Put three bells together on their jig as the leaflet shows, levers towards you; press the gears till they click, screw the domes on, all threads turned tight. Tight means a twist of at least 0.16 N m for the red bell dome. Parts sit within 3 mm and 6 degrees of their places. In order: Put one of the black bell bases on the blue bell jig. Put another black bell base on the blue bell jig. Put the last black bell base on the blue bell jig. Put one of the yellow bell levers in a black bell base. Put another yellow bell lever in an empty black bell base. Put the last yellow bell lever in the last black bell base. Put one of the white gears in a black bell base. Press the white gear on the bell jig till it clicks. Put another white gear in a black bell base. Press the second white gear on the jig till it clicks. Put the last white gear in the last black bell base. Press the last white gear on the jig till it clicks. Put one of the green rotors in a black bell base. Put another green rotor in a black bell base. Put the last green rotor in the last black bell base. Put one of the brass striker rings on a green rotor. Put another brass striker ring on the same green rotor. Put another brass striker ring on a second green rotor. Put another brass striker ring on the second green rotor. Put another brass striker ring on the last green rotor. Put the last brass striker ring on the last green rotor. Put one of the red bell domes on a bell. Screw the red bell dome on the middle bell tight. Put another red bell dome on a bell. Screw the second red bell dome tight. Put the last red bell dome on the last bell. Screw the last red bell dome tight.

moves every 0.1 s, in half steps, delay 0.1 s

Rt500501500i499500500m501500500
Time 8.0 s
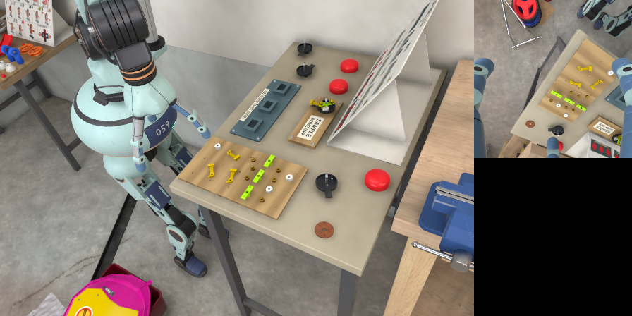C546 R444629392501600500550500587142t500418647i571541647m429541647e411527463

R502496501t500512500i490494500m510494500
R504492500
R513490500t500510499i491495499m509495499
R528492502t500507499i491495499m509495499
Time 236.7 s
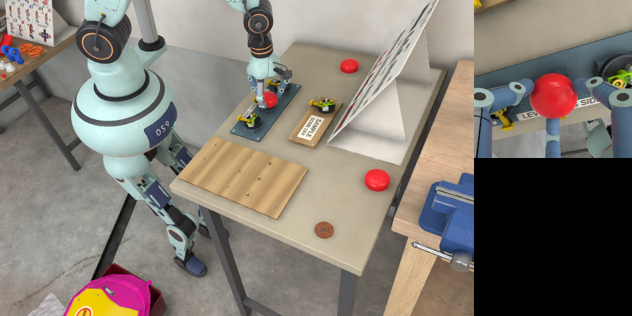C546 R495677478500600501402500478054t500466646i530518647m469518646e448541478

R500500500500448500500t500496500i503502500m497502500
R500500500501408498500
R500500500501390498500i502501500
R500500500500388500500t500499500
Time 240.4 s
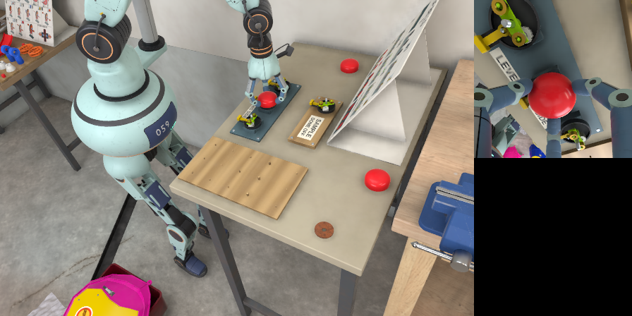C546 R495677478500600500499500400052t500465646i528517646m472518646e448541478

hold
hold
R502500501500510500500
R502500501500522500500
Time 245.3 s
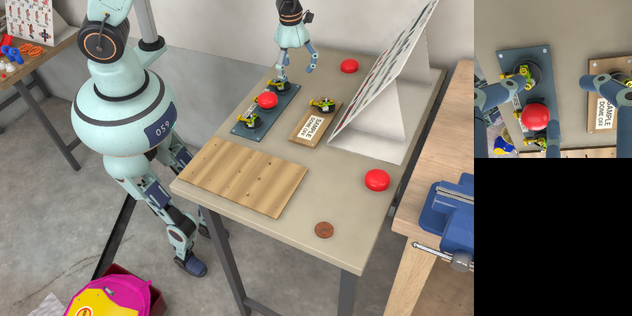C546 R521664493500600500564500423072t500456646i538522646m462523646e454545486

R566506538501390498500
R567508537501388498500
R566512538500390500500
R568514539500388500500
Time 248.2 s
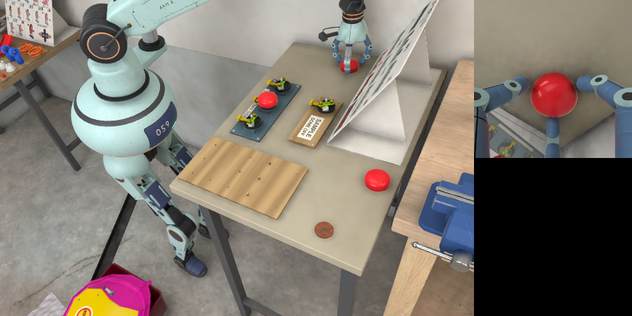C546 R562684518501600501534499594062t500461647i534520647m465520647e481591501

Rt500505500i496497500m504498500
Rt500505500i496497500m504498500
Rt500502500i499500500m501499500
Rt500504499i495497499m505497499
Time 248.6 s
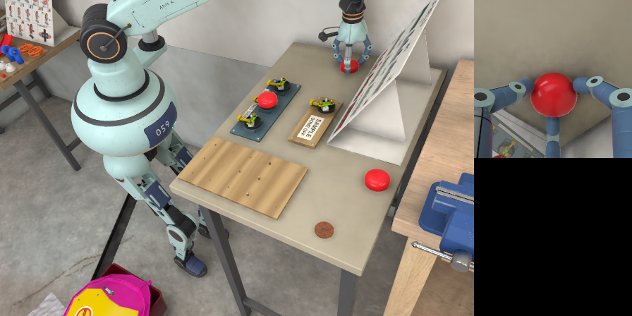C546 R562684518501600501534499594053t500467647i530517647m469518647e481591501

Rt500508498i489494497m511494497
Rt500511497i485491495m515492495
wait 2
R500492500t500508497i489494496m511494496
R495480497500498500500t500504499i494497498m506497499
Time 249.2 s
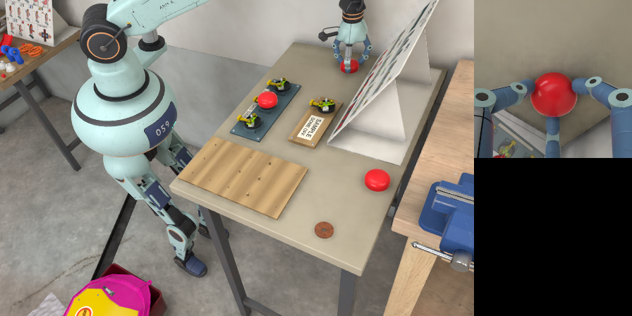C546 R562683518501600501534499594048t500468646i529517646m473516645e481590501

R479468492500492500500i494496498m502499500
R460460485500482500500m503499499
R442458479500456500500t500505499i495497499m505497499
R428462474499432502500t500502501i500500502m501499502
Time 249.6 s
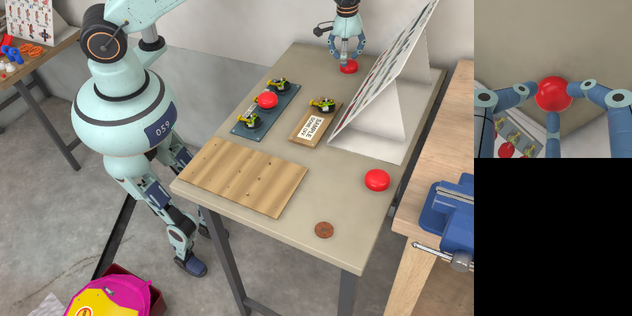C546 R552674514501600501510499600035t500474645i522512644m478513644e476575498

R438472477499436502500t500502501i499500502m500500502
R468486487499464502500t500502502i499500502m501499502
R495498497t500504501i497498501m504498501
Rt500505500i496498500m504498500
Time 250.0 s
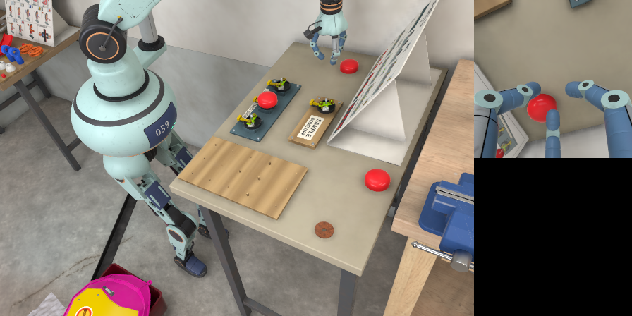C546 R546672512501600500486500599031t500477647i521512647m479512647e471566496

R500500500500500500500t500506500i495497500m505497500
Rt500506500i495497500m505497500
Rt500505500i496497500m505497500
Rt500506500i495497500m505497500
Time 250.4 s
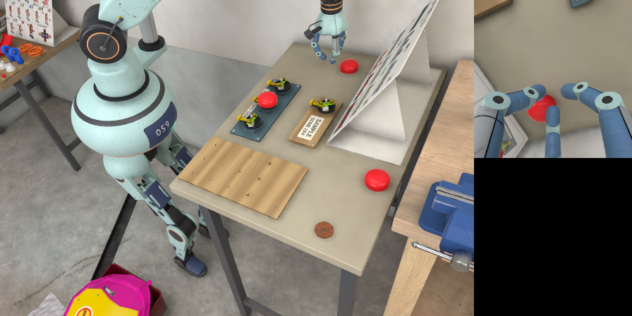C546 R546672512501600500486500599020t500483647i516509647m484509647e471566496

Rt500506500i495497500m505497500
Rt500506500i495498500m505497500
Rt500506500i495497500m505497500
Rt500506500i495497500m506497500
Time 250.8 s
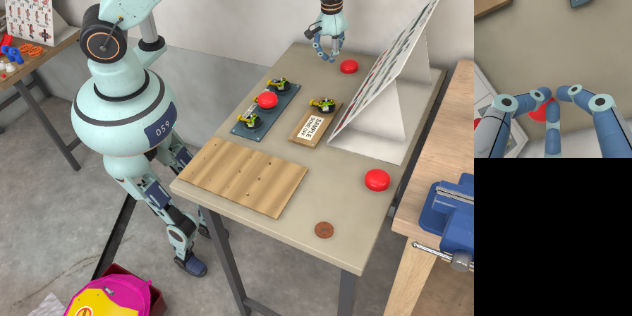C546 R546672512501600500486500599006t500491647i510506647m490506647e471566496

Rt500503500i497498500m503498500
R504494502t500487499i511506499m489506499
R507486503500498500500t500475500i522513499m478512499
R525488508500490500500t500467499i528516499m472516499
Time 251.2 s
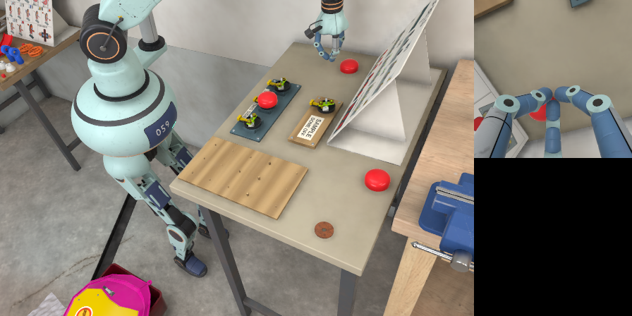C546 R547670512501600500485500599034t500475647i522512647m479512647e471566496

R549500517500478500500t500476500i521512500
R562518523500472500500t500486499i512507500
R564530524500474500500t500495500m495503500
R548532516500484500500
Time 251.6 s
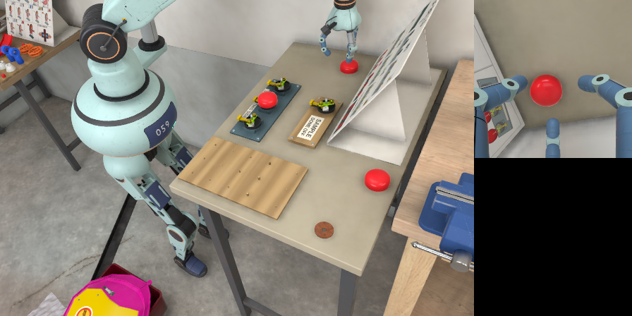C546 R560674517500600500467500594071t500456647i538522647m463521646e478581499

R524528509501494498500
R509518504501498498500
hold
hold
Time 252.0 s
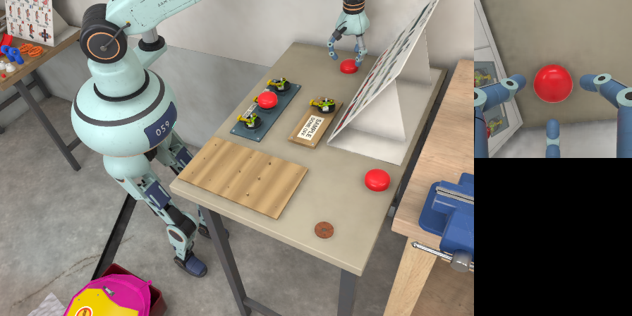C546 R562677518500600501465499594072t500456647i538522647m462522647e480587501

R500502500
R498512499
R498522499
R501528498
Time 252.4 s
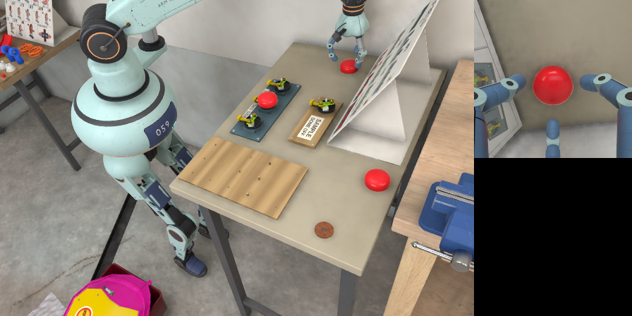C546 R562680518500600501465499594072t500456647i538522647m462522647e481588501

R501528498
R500524500
R500516500
hold
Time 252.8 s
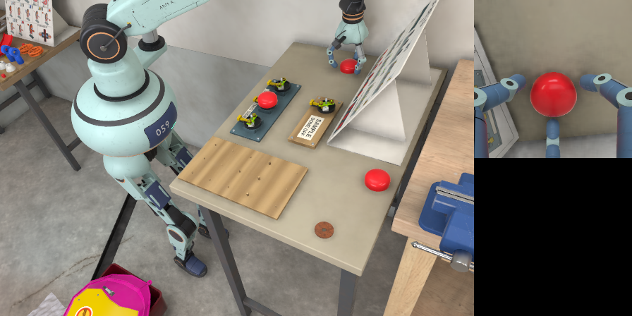C546 R562685518500600501465500594072t500456647i538522647m462522647e481591501

R500502500
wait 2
Rt500505500i496498500m504498500
hold
Rt500505500i496498500m504498500
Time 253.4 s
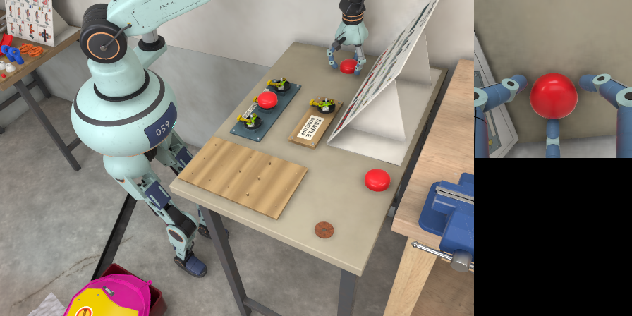C546 R562685518501600501465500594064t500460647i535520647m465520647e481591501

Rt500506500i496498500m504497500
Rt500506500i496497500m504497500
Rt500506500i496497500m504497500
Rt500506500i496497500m505498500
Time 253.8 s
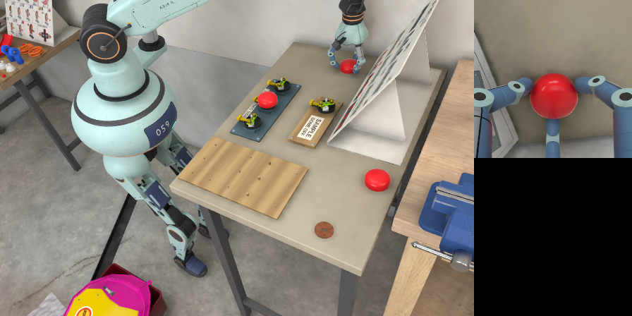C546 R562685517501600501465500594056t500466647i532518647m468518647e481591501

Rt500503499i498499499m503499499
Rt500506498i492496498m508496498
Rt500510496i486492495m513492495
Rt500511496i485491495m514491495
